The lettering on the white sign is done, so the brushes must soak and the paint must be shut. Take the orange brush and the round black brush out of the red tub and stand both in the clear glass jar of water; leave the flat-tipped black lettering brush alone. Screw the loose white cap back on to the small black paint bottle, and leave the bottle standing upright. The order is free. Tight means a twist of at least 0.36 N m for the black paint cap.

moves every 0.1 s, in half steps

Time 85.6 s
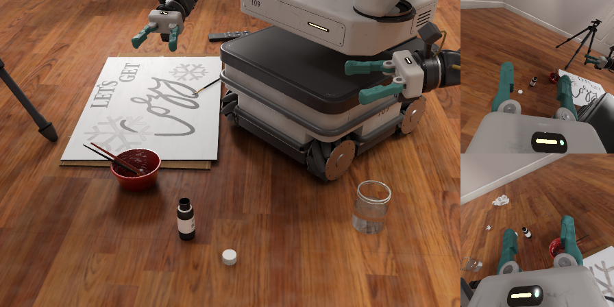C537 R457618503473525407404503528072e483589627 L549600427401513493491492599072e623531473

L500498500
R500504500 L500504500
R500518500e500520500 L500518500e501520499
R500536500e500538500 L500536500e501538499
R499550501e501550501 L500550500e501550499
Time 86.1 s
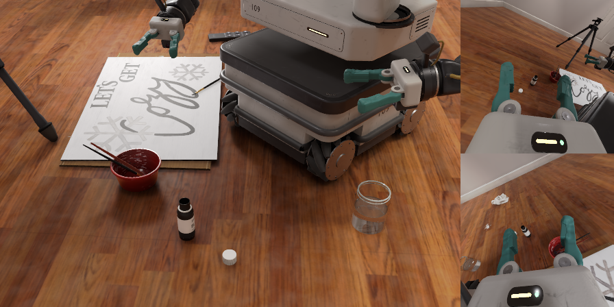C537 R457623503473525407404503528072e483593627 L549605427401513492491492599072e623534472

R500550500e501550501 L500550500e500550497
R500544500e500544500 L501544501e499544501
R500530500e497532500 L501528501e496532507
hold
hold
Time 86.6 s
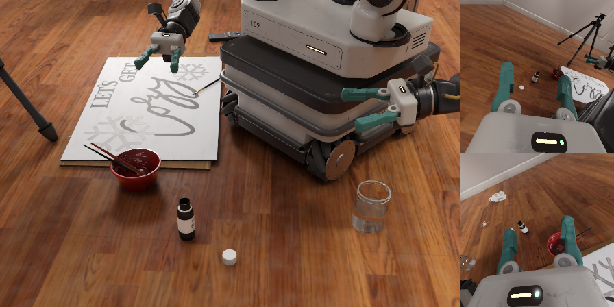C537 R457631503473525407404503528072e483602627 L549613427401513493491492599072e622544473

hold
hold
hold
R497502500503502494500 L500500500
R492506500506506486500
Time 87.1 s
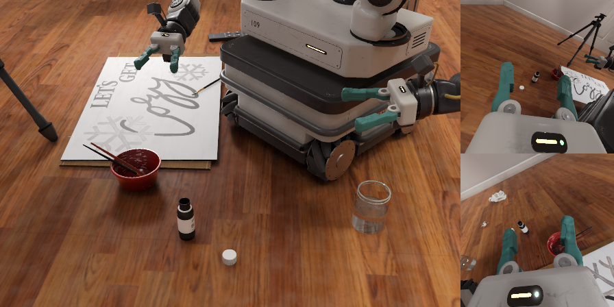C537 R457631503473527408405505529072e482601626 L549613427401513492491492599072e623544473

R482512498510514473500
R472518497515520463500
R462522495520526455500
R458524497521528452500
R453524495521532452500
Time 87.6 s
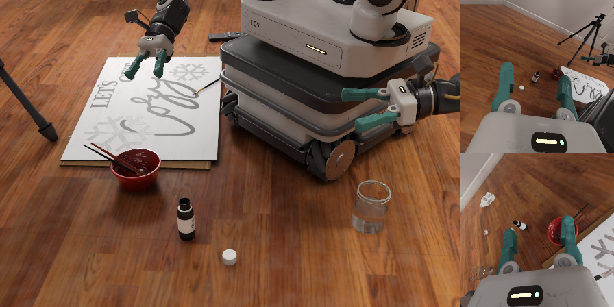C537 R448636502469549418419531549072e472588619 L549613427401513492491492599072e623544473

R451524495522536454500
R448526495523540455500
R449528496522540459500
R449534496520544461500
R451540495520544464500
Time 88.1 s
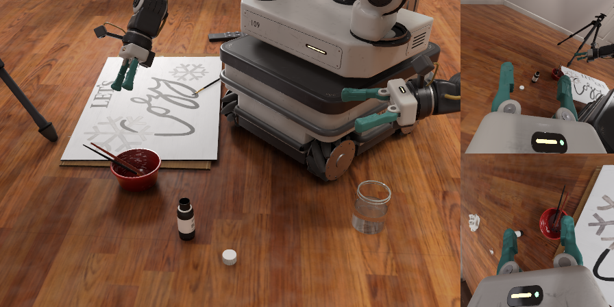C537 R435644500468574440455544578072e463575604 L549613427401513492491492599072e623544473

R452546496522546465500
R455548496522548468500
R460550497520548472500
R468548495517542478500
R476540498513532485500
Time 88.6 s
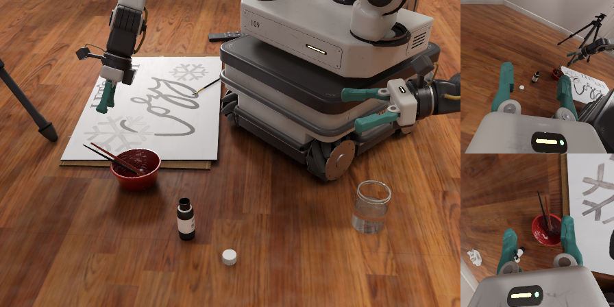C537 R425656499470589466499536593072e457578588 L549613427401514492491492599072e623544473

R486526500509520492500
R493512501
R497504500501504499500
hold
R500498500500500500500
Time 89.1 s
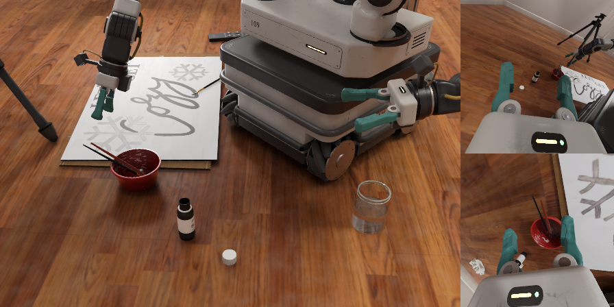C537 R424659499471591470506533594072e456580584 L549613427401513492491492599072e623544473

hold
hold
hold
hold
hold
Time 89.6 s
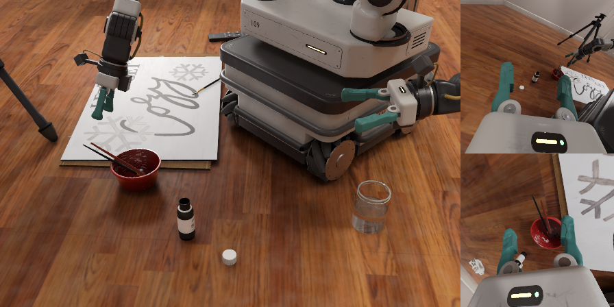C537 R424659499471591470506533594072e456580584 L549613427401513493491492599072e623544473

hold
hold
R500504503493496501460
R499512504484490504500
R494524506472480508500
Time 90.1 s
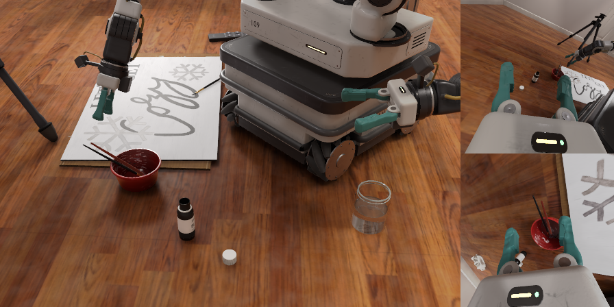C537 R424661500471588463501539592056e456581587 L549613427401513493491492599072e623544473

R494534506460472511500
R496540507453468512500
R497540508449468513500
R496542510449466513500
R494540511449468513500
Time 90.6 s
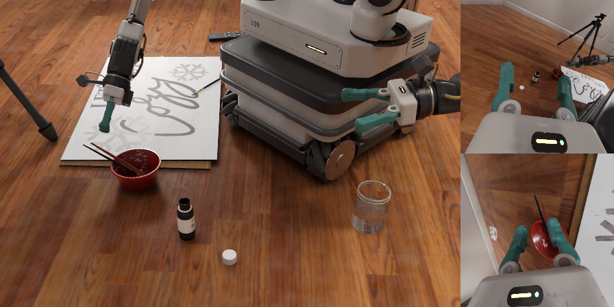C537 R423671501478563426473569567032e459591597 L549613427401513492491492599072e623544473

R490536510449470513500
R494534506453470512500
R497532491467476509500
R498528477479486507500
R496520467489494503500
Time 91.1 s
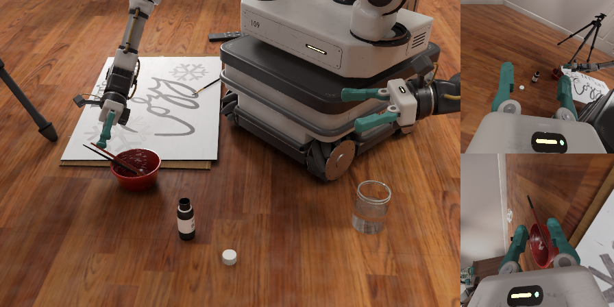C537 R421680499491537408457582537032e457598587 L549613427401514493491492599072e623544473

R498514466
R498508475
R499504484
hold
R500498497500500500468
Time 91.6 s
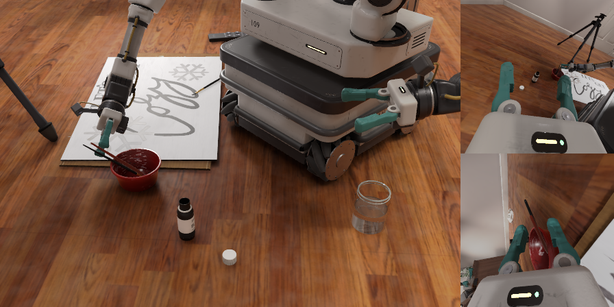C537 R421681495491536407457583536032e457603582 L549613427401513493491492599072e623544473

hold
hold
hold
hold
hold
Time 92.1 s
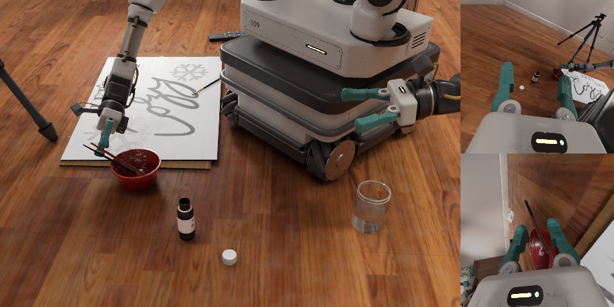C537 R421681495491536407457583536031e457602582 L549613427401513492491492599072e623544473

hold
hold
hold
hold
hold
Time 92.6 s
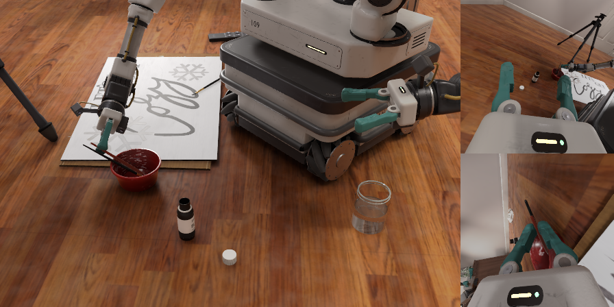C537 R421681495491536407457583536003e457602582 L549613427401513492491492599072e623544473

hold
R500492500
R500482500
R500462500
R504442499499498501500
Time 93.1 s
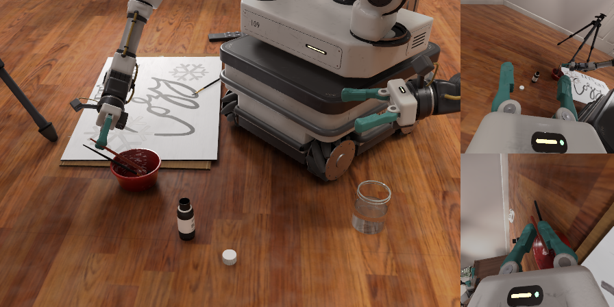C537 R421677494491536407457583537003e457600583 L549613427401513493491492599072e623544473

R520428495493496507500e501460538
R541422488487490513500e505474545
R567428480479484518500
R585436476474478522500
R599444470471476525500
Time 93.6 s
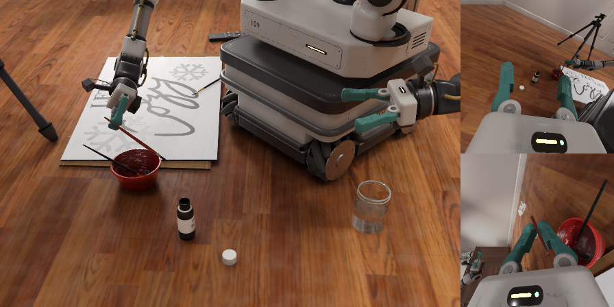C537 R435660491497523403443580520003e458595593 L549613427401513493491492599072e623544473

R607450469471476525500
R611456468473474524500
R611460468474474522500
R614464468476474521500
R614466468477474522500
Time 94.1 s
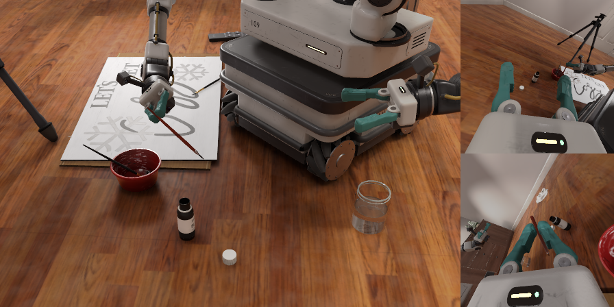C537 R462650483515503401427568491003e460602597 L549613427401513493491492599072e623544473

R614468468478474521500
R614470468480474519500
R615472469481474521500
R616474468481474521500
R615476469483474520500
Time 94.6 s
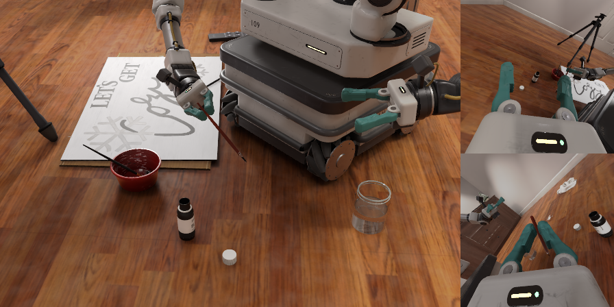C537 R490643474536492407421551465003e461608591 L549613427401513492491492599072e623544473

R615476469484474518500
R615478469486472520500e499522445
R615480469486472520500
R615484469487472521500
R615484469487472521500
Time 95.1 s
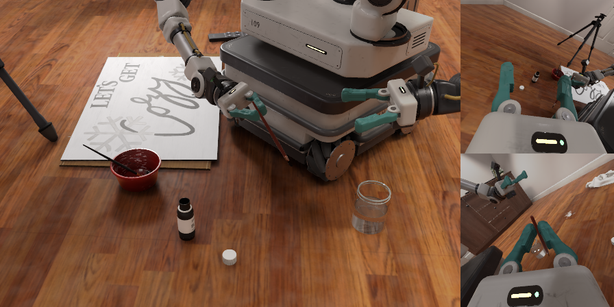C537 R518639466558489419425532442003e460613577 L549613427401513492491492599072e623544473

R615486469487470521500
R614488471488470520500
R611490471490468521500
R611492471490468521500
R611494471490466521500
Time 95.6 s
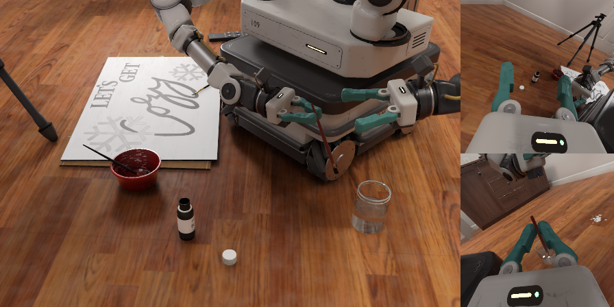C537 R546636459579494439440513421003e463611553 L549613427401513492491492599072e623544473

R609496472491464522500
R602498473493464521500
R588500476494468520500
R564500483496478515500
R541498488498486510500
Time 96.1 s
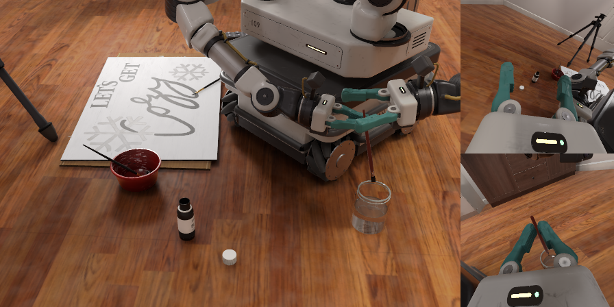C537 R567637453592504462462501408003e474601529 L549613427401513492491492599072e623544473

R520498495499494504500
hold
L499498501
hold
hold
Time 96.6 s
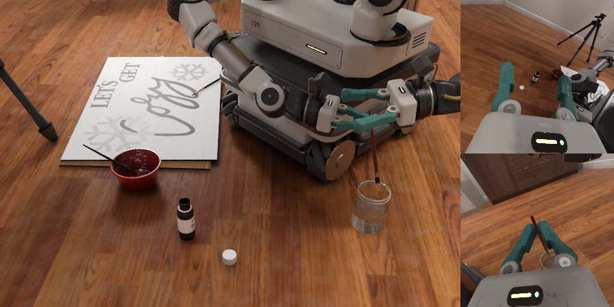C537 R569636453593505463463500407003e476600526 L549613427401513492491492599072e623544473

hold
R500508500
R500522500
R504546499
R506566497
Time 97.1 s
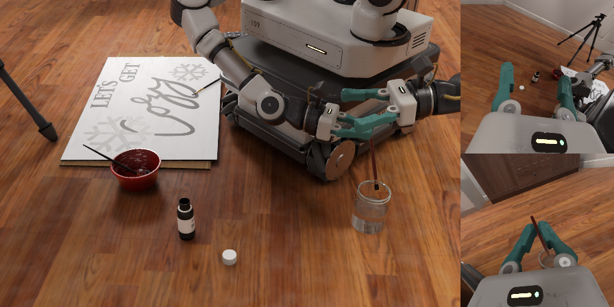C537 R569643452593505463463500407003e477602526 L549613427401513492491492599072e623544473

R510582496
R511588497
R511580497
R507564499
R503538500
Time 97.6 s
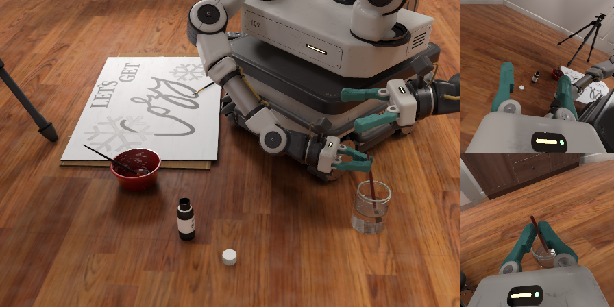C537 R572662452593505463463500407003e486614524 L549613427401513492491492599072e622543473

R500520500
hold
hold
R500498500
hold
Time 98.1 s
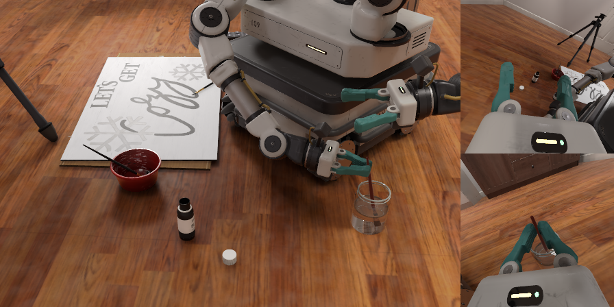C537 R571663451593505463463500407003e487616524 L549613427401513493491492599072e623544473

hold
R500498500500500500528
hold
hold
hold
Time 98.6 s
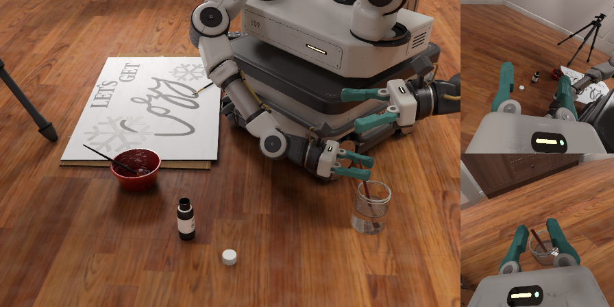C537 R571663451593505463463500407034e487616524 L549613427401513493491492599072e623544473

hold
hold
R497496503500500500538
R489492505
R474484511499500501500
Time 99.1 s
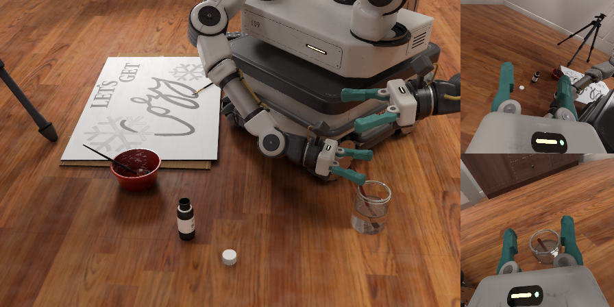C537 R570663452593505463463500407072e486615524 L549613427401513493491492599072e623544473

R456474518496500504500
R439470523484500512500
R427472526470500524500
R418476527453502537500
R410480528438502549500
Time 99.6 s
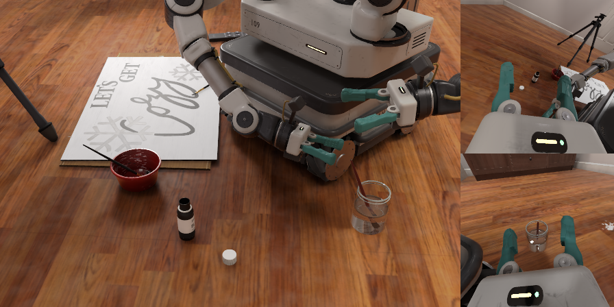C537 R553657458590514459464471411072e473607533 L549613427401513493491492599072e623544473

R406484530431498556500
R402486531430494560500
R398488532433492563500
R395488535434488564500
R391488537435486568500e465456579
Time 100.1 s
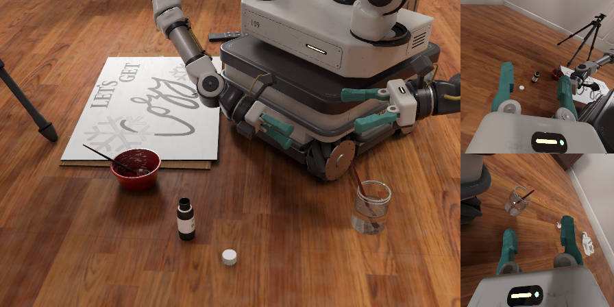C537 R529653466580532450499417444072e460597550 L549613427401513493491492599072e623544473

R388490536438482568500e472456577
R385492536440478570500
R383492538444476568500
R383492538447474571500
R382494536449470571500
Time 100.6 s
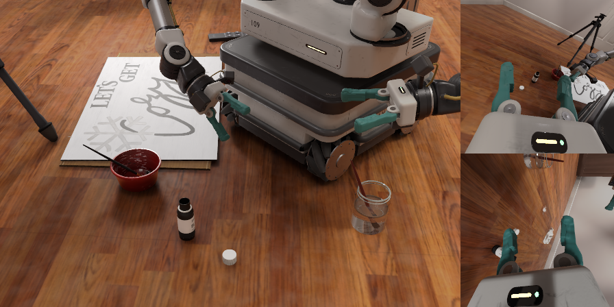C537 R503652474567548444551415488072e455587569 L549613427401513493491492599072e623544473

R382496536452466574500
R378498538454464576500
R383500538458464574500
R381502538462460576500
R383502535465458576500
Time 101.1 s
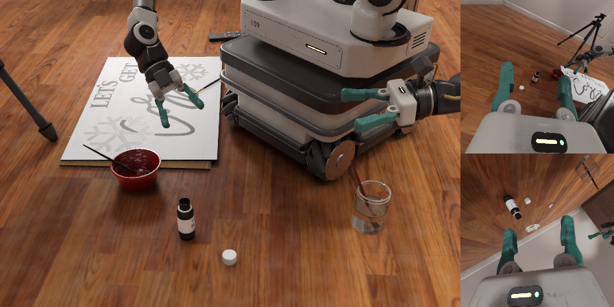C537 R471652484547565440588472539072e455582584 L549613427401513493491492599072e623544473

R385504536469456577500
R389506535473454576500
R391508534476452576500
R393510531479450576500
R396514531483450578500
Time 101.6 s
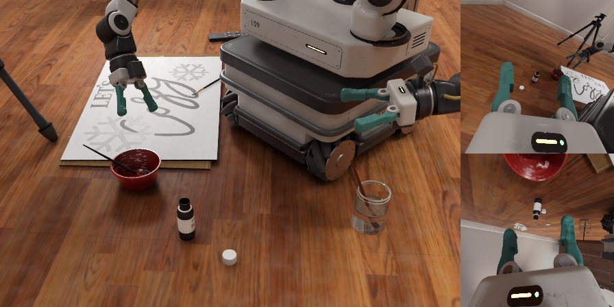C537 R445654493527575440562534571072e457584591 L549613427401513493491492599072e623544473

R401516530488448576500
R405516528493446576500e501518507 Le499500499
R413518526496448573500e501520504
R425518520498450566500e501514501
R440514516499460554500e499506496
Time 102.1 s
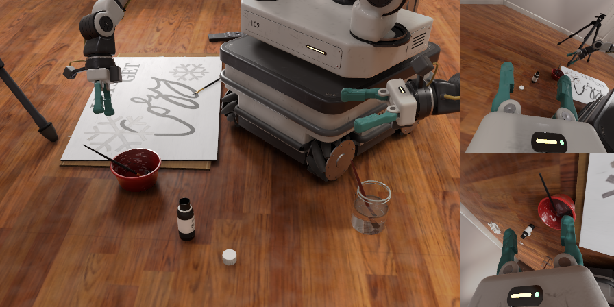C537 R424659499506582443498557582072e457588593 L549613427401513493491492599072e622544473

R459510509501472538500e500502497
R477506505501486521500e501502501
R489502503501494510500
hold
hold
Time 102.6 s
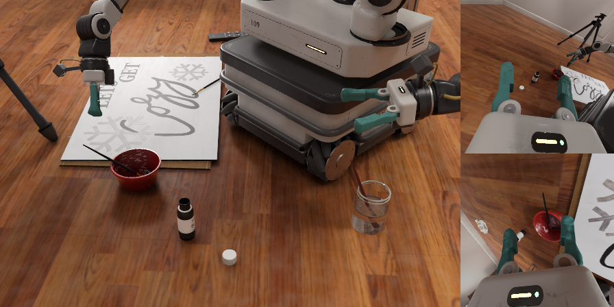C537 R420660500500583444482555581072e457589592 L549613427401513493491492599072e622543473

hold
hold
R500512497500500500460
R500528494
R502554487
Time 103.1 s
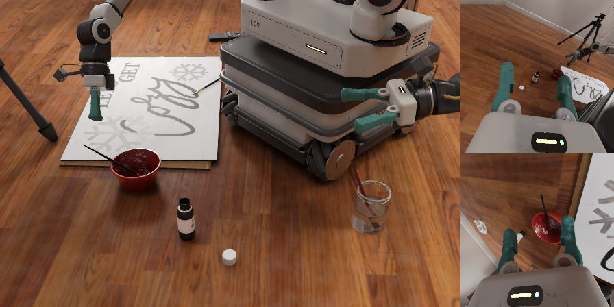C537 R420664499500583444482555581072e457591591 L549613427401513492491492599072e622543473

R500570483
R500574477499502501500
R499566476499502501500
R502550476
R500536477
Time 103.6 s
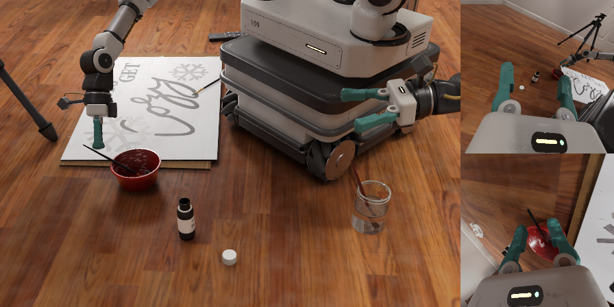C537 R420680493500582443482556581032e457601583 L549613427401513492491492599072e622543473

R500522483
R499512490
hold
hold
hold
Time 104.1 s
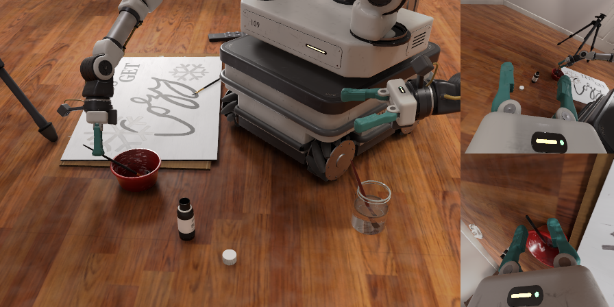C537 R420682491500582443482556581032e457603580 L549613427401513493491492599072e622543473

R500498500500500500468
hold
hold
hold
hold
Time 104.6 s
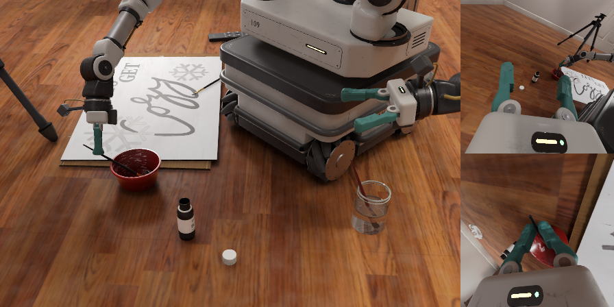C537 R420682491500582443482556581004e457603579 L549613427401513493491492599072e622543473

hold
hold
hold
hold
hold
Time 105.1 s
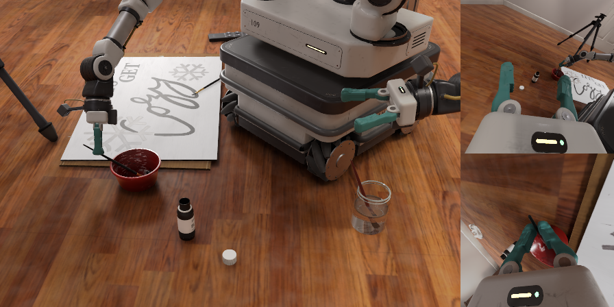C537 R420682491500582443482556581003e457603579 L549613427401513493491492599072e622543473

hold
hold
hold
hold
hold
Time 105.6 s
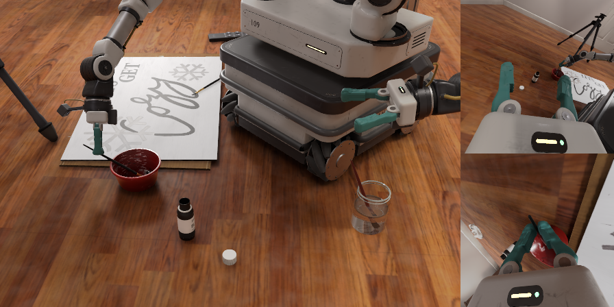C537 R420682491500582443483556581003e457603579 L549613427401513493491492599072e622543473

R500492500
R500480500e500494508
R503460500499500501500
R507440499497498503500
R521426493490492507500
